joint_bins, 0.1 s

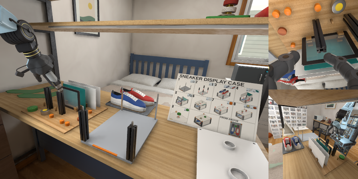R joints -26 -7 9 124 -12 38 -48, 516 265 193, 44 11 -89, -3 99 11, 49, tips 0 -40 176, 30 124 157, 0 32 178, -30 123 158. Torso joints 271. Base. Camera 259 -483 421, 73 61 -31, 65 -76 6

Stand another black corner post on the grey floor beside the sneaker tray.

132 129 142 131 117 120 139 59 128 130 128 128 128 128 128 128 128 128 127 128 127 128 128 128
